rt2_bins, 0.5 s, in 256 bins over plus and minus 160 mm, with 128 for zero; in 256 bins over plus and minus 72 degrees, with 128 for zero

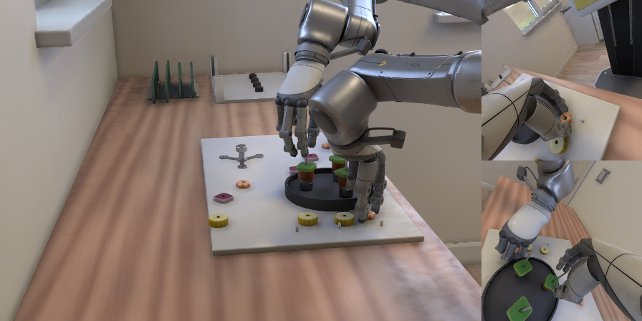R 626 -49 110, -3 0 -100, 61 79 -2, 34, tips 15 28 134, 26 75 135, 7 81 136, -11 43 71. L 543 72 28, 0 0 -100, 50 87 0, 24, tips 15 -29 135, 26 -69 135, 7 -69 136, -11 -43 71. Base. Camera 824 1085 473, -7 -94 -32, -100 8 -3

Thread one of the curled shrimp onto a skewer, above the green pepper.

0 115 92 169 127 128 126 167 126 123 128 128 133 128 128 131 127 128 128 128 128 128 137 128 128 129 239 129 118 126 127 132 126 128 132 126 128 128 126 128 128 128
